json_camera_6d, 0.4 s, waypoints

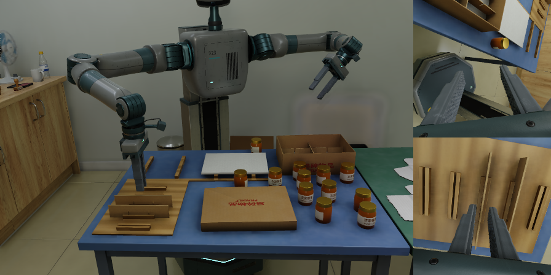R -208 152 1130, 5 94 35, -9 35 -93, 20. L 486 -202 1568, -61 79 -2, -67 -54 -51, 58. Base. Camera 603, -5 -94 -35
{"right": {"position": [-0.208, 0.152, 1.130], "rotation": [0.995, -0.020, -0.100, -0.087, 0.352, -0.932], "gripper": 0.020}, "left": {"position": [0.486, -0.202, 1.568], "rotation": [0.416, 0.300, -0.858, -0.670, -0.537, -0.513], "gripper": 0.058}, "base": [0.000, 0.000, 0.000]}

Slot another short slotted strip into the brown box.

{"right": {"position": [-0.206, 0.194, 1.145], "rotation": [0.994, -0.017, -0.108, -0.095, 0.353, -0.931], "gripper": 0.020}, "left": {"position": [0.486, -0.202, 1.568], "rotation": [0.416, 0.300, -0.858, -0.669, -0.538, -0.513], "gripper": 0.058}, "base": [0.000, 0.000, 0.000]}
